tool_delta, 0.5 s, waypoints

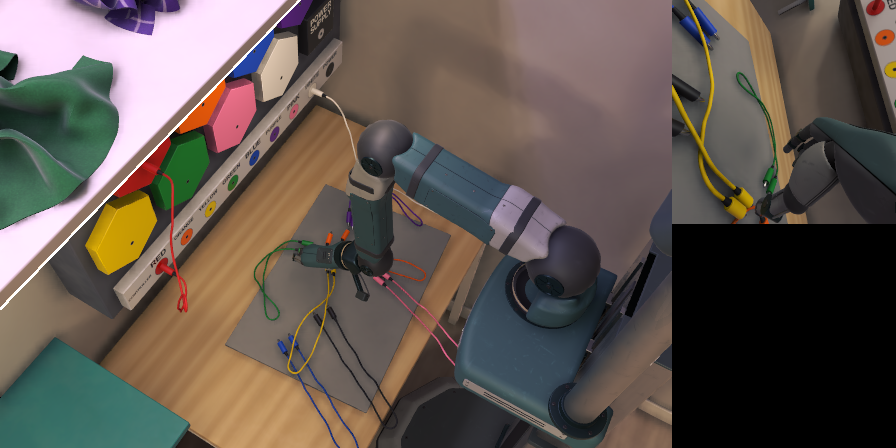R -30 1429 850, -9 86 51, -99 -14 6, 49, tips 15 3 124, 15 90 125, 7 43 74. Base. Camera 1493, 1 83 55, 100 -1 0

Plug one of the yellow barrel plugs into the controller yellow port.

R513500516500500500499t501500500i500500500m500500499 B500500500
